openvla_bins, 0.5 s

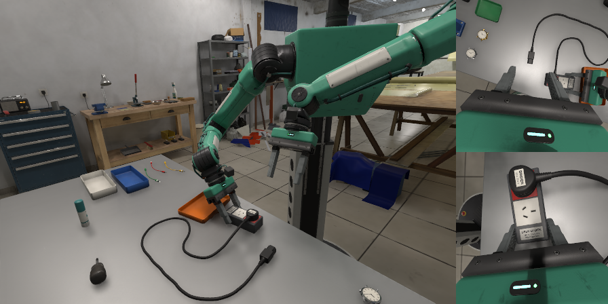R 19 211 778, 45 89 0, -61 31 -73, 57. L 145 63 605, -27 96 -6, -79 -18 59, 63. Camera 481, -5 -94 -34

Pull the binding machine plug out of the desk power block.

128 117 124 129 128 127 104 128 128 128 128 128 128 145
